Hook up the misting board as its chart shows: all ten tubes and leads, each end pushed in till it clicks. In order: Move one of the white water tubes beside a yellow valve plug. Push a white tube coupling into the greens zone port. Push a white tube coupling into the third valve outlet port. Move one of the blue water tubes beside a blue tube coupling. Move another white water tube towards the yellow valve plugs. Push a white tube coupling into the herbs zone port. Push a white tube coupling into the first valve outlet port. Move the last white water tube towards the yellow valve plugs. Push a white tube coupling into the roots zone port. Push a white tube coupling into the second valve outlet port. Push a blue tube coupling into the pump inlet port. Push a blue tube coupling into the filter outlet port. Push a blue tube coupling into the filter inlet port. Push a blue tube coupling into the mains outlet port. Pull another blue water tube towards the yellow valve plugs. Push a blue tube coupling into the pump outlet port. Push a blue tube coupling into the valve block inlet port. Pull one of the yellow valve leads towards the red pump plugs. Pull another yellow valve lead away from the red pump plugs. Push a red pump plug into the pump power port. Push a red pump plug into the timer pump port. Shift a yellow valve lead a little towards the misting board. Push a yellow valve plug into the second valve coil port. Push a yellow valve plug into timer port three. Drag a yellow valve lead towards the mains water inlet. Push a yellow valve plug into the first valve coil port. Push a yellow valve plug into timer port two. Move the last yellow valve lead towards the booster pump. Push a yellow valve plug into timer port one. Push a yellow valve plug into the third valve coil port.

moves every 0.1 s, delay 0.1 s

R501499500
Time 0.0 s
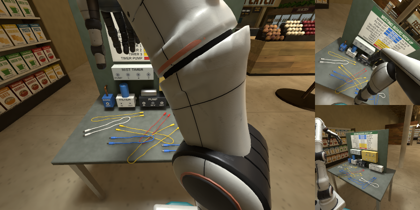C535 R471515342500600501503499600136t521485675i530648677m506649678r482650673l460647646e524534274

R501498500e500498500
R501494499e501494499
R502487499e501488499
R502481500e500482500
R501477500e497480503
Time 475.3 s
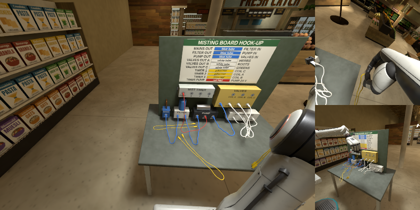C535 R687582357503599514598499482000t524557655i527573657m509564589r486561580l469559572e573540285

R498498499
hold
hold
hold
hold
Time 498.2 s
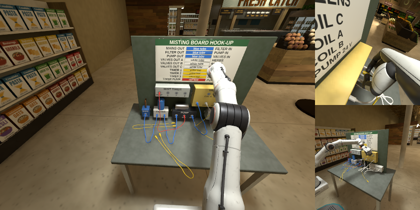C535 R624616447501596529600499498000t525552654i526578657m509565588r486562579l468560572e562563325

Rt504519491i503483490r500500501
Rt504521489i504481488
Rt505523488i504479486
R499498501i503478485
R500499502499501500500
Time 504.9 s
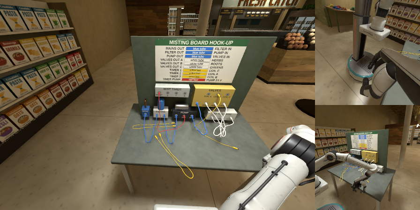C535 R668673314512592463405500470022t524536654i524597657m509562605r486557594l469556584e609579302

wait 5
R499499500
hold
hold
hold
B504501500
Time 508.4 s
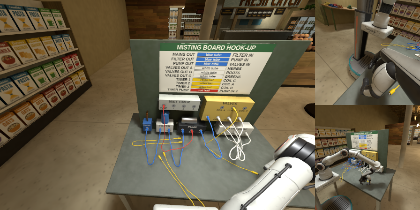C535 R669684311512592463405500469022t524536654i524597657m509562605r486557594l469556584e612583302

R494513533501500499500
R491504541
R490499545
R490499545
R490499545
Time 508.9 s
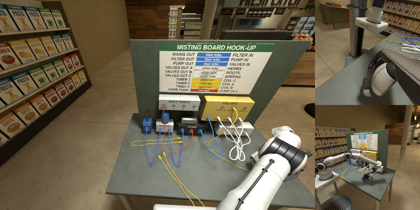C535 R665688332512592463405500469022t524536654i524597657m509562605r486557594l469556584e611596312

R490500542
R493500527
hold
hold
hold
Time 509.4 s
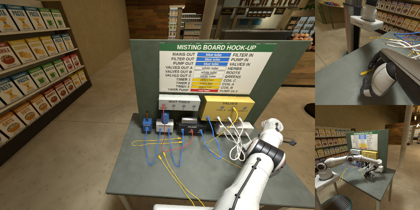C535 R663688344513592463405501469022t524536654i524597657m509562605r486557594l469556584e609605317

hold
R499499498505495504500t500506500i500495500
R498499496509489507500
R498499495511488508500i500495500
R498499495511488509500i500496500
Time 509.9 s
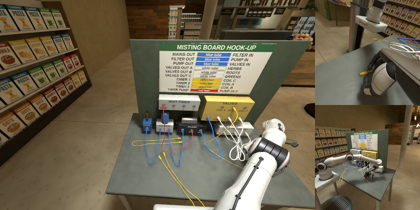C535 R662688344509596475410497457015t524541654i524593657m509562605r486557594l469556584e609599315

R498499495511488509500
R498500495511488509500t500502500i500498500
R498500495510488509500t500500499i500497499l501500500
R498501495510488509500t501505498i502492497m500500497r500501497l501500498
R498500496510488509500t500499500i500499499m499500500r500501500l501500500
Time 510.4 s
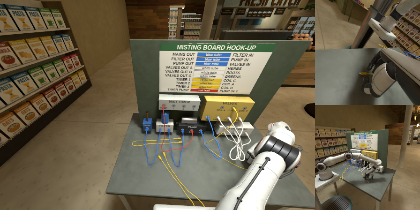C535 R661689342495600495423493436009t524544654i525587656m509562604r486557593l470556584e610593311

R499501496510488508500t500500501i499503501m500500501r500500501l500500501
R499501496511488508500m500500502
R499501496511488509500
R499501495510488509500
R499502496510488508500
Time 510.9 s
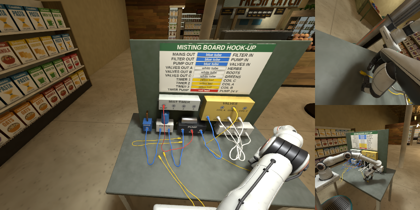C535 R660690341477597512442496419011t524544655i525590657m509562605r486557594l470556585e611591308

R499503497510488508500
R499506497509489508500
R499510497506493505500
R499511499
R499510500
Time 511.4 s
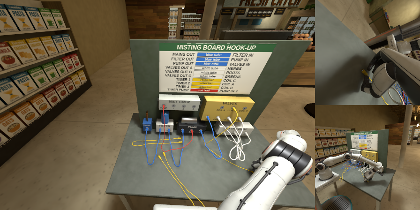C535 R659694341464591519455501411011t524544655i525590657m509562605r486557594l470556585e613594307

R499507500
R499503499
hold
Ri500500501
hold
Rt500504500i500498501
Rt500505500i500496501
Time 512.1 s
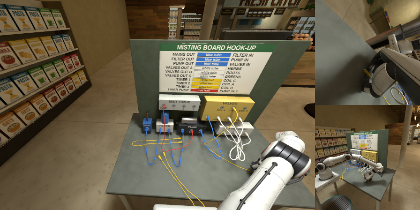C535 R659696341464591519455501411010t524545654i525589656m509562605r486557594l470556585e614595307

R500501500
R500500500t500503500i501496500
Ri501495500
Rt500502500
Rt500503500i500496501
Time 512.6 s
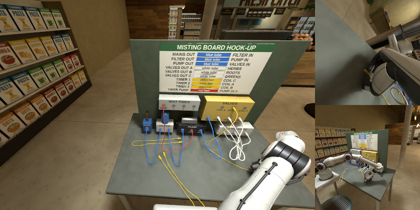C535 R659696341464591519455501411001t524550655i526583656m509562605r486557594l470556585e614595307

Rt500503500i500496501
Rt500503500i500496501
R498500500t500500499i500499500
Rt500502498i500498498m500500498r500500497l501500498
Rm500499495r500500496l501500496
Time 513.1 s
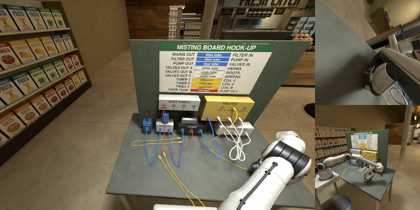C535 R659696341464591519455501411000t524551654i526580656m509562605r486557593l470556584e613595307

Rt501504499i501497499r500500496
Rt500503499m500500495r500500496l501501496
Rt500502500i500499500m500500495r500500496l500501497
Ri500498499m500501496r500501497l500501497
Rr499501497
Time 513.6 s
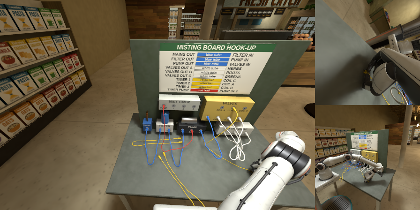C535 R659696341464591519455501411000t524552655i526580656m509562596r486557587l470557578e613595307

Rt501505498i501496498m500501499r499502498
R498500498t501506497i501495498
R498500496500499500500i501494498m500500501r500501501l500500501
R498495490499494500500t501507497
R497490484499489500500t501508497i501493497r500500501
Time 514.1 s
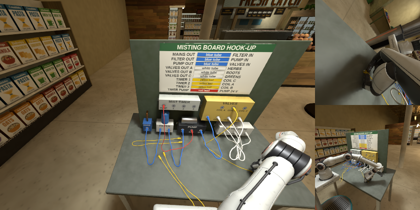C535 R658695339464592517458501409000t524552654i526580656m509562596r486559586l469557578e613593307

R497490486500486500500t501509496i501492496m500500501
R497494489500485500500t501510496
R497497491500485500500i501491495l501500500
R497497490499485500500t502511495i502490495
R496497491499485500500
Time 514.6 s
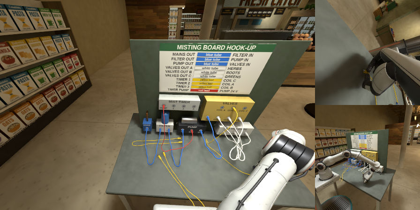C535 R657693332460591507485501401000t524552655i526580657m509562597r486559586l469557578e609585307

R496497491499485500500t502512494i502489494m500500499r500500499l501500499
R496497491500485499500
R496498491500485499500
R495499490499484500500t502514493i503487493m500500499r500501499l500500499
R495501489499483500500
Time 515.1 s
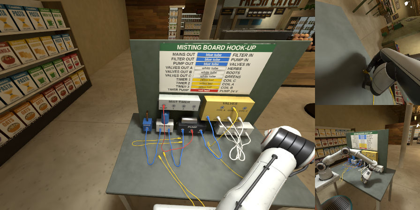C535 R655692327460591495514501401000t524552655i526580657m509562596r486559585l470557577e604577308

R494503489500484499500
R494502489500484499500t502515492i502486492m500500499r500500499l501500499
R494502489499483499500
R494503490499484499500t502517491i501484491m500501498r499500498l500501499
R495506494500490500500
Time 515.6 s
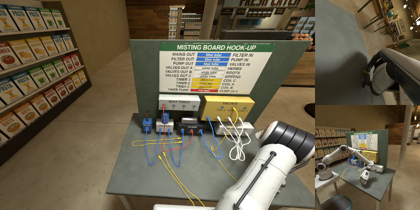C535 R653694320463591483544500410000t524552655i526580657m509563594r486559584l470558576e597568307

R498507498
R500505499t503518490i504482490m500500499r500501499l501500499
Rm500500498r500501498l501501498
Rt503520490m500500497r500501497
Rt503520489i504481489r500501498
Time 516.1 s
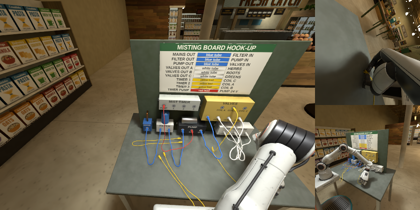C535 R653696320464592482546501411000t524552655i526580657m509563591r486560581l469559574e597568307

Rt503516492i503485492m500500499
R499501499t501505498i501495498m500500501r500500501
R499500499t500499500i500501500l500500501
Rt500498500
Rt500498500i500503500
Rt500497500
Rt500494500i499507500m500499503r500499502l501499501
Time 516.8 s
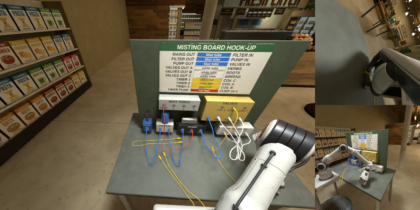C535 R653696320464592482546501411001t524550655i526582656m509563591r486560582l469559574e597568307

Rt500493500i498510501m500499508l500500503
Ri498509500m499500509r500496505l501498506
Ri499506501m499500508r500496506l500499505
Rt501500500m500499505r500497505
R499499500t500501500m500500503r500500503l500500502
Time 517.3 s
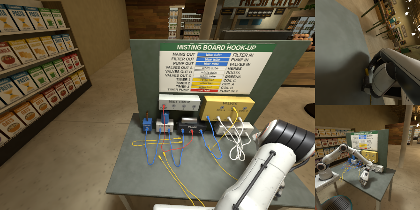C535 R653696320464591482546501411013t524543655i524592656m509562602r486556588l469557580e597568307

Ri499502500m500500503r500502505l501498504
Rt500504499i500497499m500500501r500502503l501498503
Rt501509497i502491497m500500496r500502498l501500499
Rt502514494i503485494m500500495r500500496l501501496
Rt501514494i502487494m500500495r500500496
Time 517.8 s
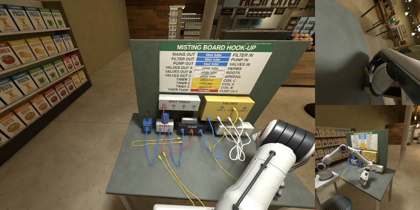C535 R653696320464591482546501411003t525550653i526587655m509562602r486558591l470556582e597568307

Rt500506498i500495498m500500496r500500496l501501497
Rt500502500i500499501m500500496r500501496l501501497
Rt500497501i499503502m500500496r500501496l500501497
Rt500494502i499505503m500500496r500501496l500501497
Rt499497502i499502502m500501497r499501497
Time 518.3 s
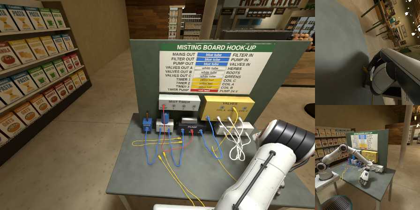C535 R653696320464591482546501411000t525553652i526585654m509562595r486558584l470558577e597568307

Rt499493502i499503502m500499510r500499506l500498505
Rt500494501r500499507
Rm500500505
Ri500502500m500501503r500500503l500500502
Rr500500503l500500502
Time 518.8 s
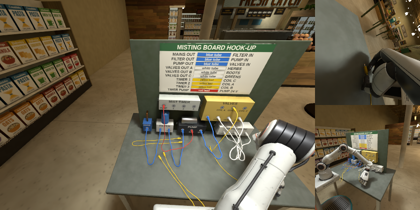C535 R653696320464591482546501411009t525545654i525589657m509561602r486557590l469556581e597568307

R499494499r500500503l501500502
R499486499m500501501r500500502l501500502
R499475489l501499502
R498465475i500499500
R498464465
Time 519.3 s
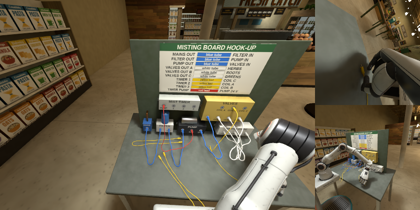C535 R653688317464592482546501411010t525544654i525590656m509562605r486557593l470555584e594561302

R498469460500500500500
R499484474
R500500497
R500509510499499500500
R500508510
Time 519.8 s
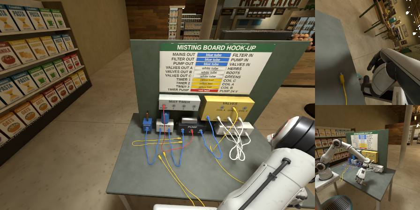C535 R652680306464592483546501411010t525544654i525590657m509562605r486557593l470555585e591555296

hold
R499500501
hold
hold
hold
B495500500
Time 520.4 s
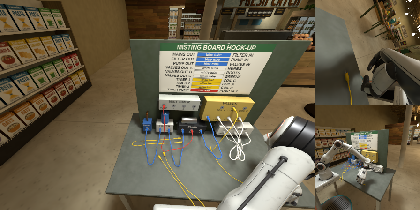C535 R653681308464592482547501412010t525544654i525589657m509562605r486557593l470555585e592556297

B483500500
B468500500
R499499497 B455501500
B447501500
B443501499
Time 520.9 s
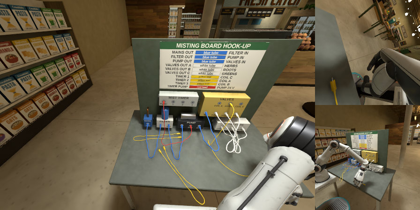C535 R653681308464592482547501412010t525544654i525589657m509562605r486557593l470555585e592556297

B443500499
B449500500
B458500500
B470501500
B485501500
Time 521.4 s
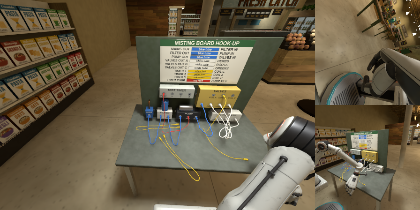C535 R653681308464592483547501412010t525544654i525589657m509562605r486557593l470555585e592556298

hold
hold
hold
hold
R497496502502499497500
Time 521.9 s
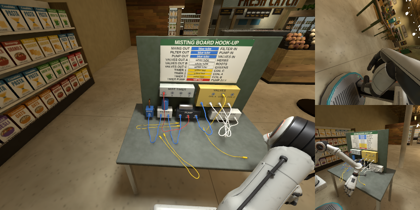C535 R653681308464592482547501412010t525544654i525589657m509562605r486557593l470555585e592556297

R495492506505498493500
R490487514509496487500
R487485522512495482500
R486488533514494479500
R488494541514493479500
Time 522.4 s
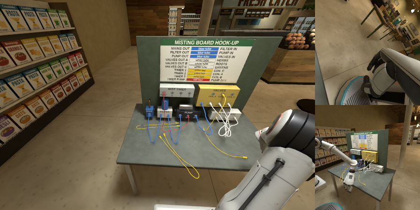C535 R649676319491600498554503416010t525544654i525589657m509562605r486557593l470555585e577544292

R489500548514494480500
R491506554513494481500
R493511556512494482500
R494515556512495484500
R496517550511495486500
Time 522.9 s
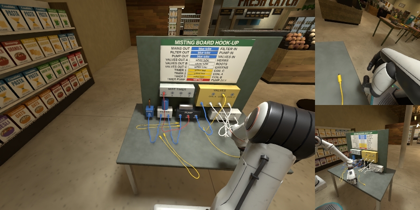C535 R647680349524595521564501423010t525544654i525589657m509562605r486557593l470555585e569545299

R499518541509496488500
R501517530507497492500
R503515519504498495500
R503509508
R502502502501500499500
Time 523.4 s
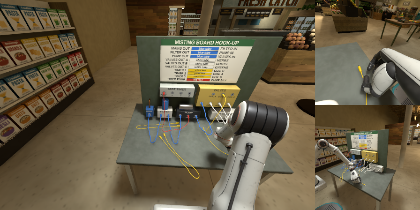C535 R647688364534588531568500426010t525544654i525589657m509562605r486557593l470555585e570552310

hold
R500499499
R501500499500501500500t500497500i500503500
R508501500500506500500t499496500i499504500
R515502502500512500500i499503500
